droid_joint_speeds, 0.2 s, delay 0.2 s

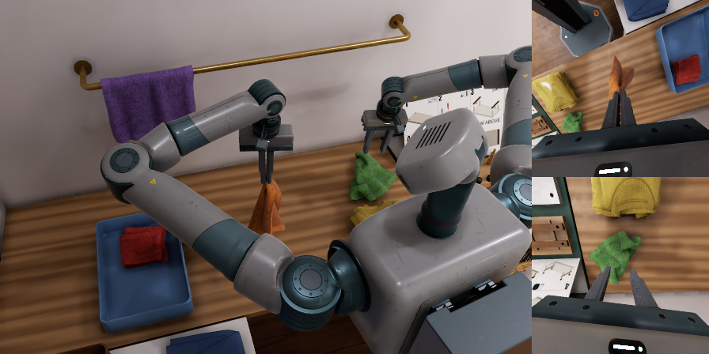R joints 104 49 -124 106 -95 62 -103, 615 -324 983, 14 -2 -99, 34 94 3, 46. L joints 97 34 -84 119 100 -96 62, 503 120 1155, 0 0 -100, 40 92 0, 4. Torso joints 808. Base. Camera -296 489 2099, 62 -29 -73, -42 -91 0

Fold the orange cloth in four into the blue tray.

[0.00, 0.00, 0.00, 0.00, 0.00, 0.00, 0.00, 0.64, -0.01, -0.04, 0.05, 0.18, 0.00, -0.02, -0.38, 0.99, 0.000, 0.000, 0.000, 0.00]
